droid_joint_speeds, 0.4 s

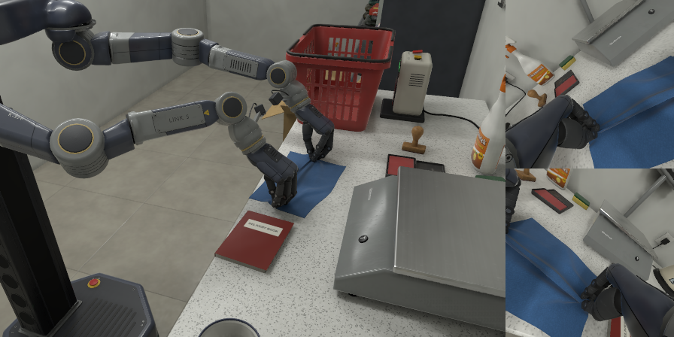R joints -16 77 -56 28 25 -67 51, 703 64 16, 2 0 -100, 99 -10 2, 0, tips 14 36 125, 23 47 125, 4 51 126, -13 47 121, -28 48 109. L joints 30 86 -96 35 101 -45 -5, 742 277 17, 2 -10 -99, -99 14 -3, 0, tips 15 -40 125, 25 -47 125, 3 -50 126, -13 -47 122, -28 -49 110. Torso joints 562. Camera 887 -665 550, -28 81 -52, 95 32 -1

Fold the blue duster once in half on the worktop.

[0.05, 0.01, -0.06, 0.16, -0.04, -0.06, 0.08, 1.00, 0.000, 0.000, 0.000, 0.000, 0.000, 0.000, 0.000, 0.000, 0.000, 0.000, 0.000, 0.000, 0.000, 0.000, 0.000, 0.02, 0.07, -0.06, 0.03, 0.13, 0.05, -0.05, 1.00, 0.000, 0.000, 0.000, 0.000, 0.000, 0.000, 0.000, 0.000, 0.000, 0.000, 0.000, 0.000, 0.000, 0.000, 0.000, -0.002]
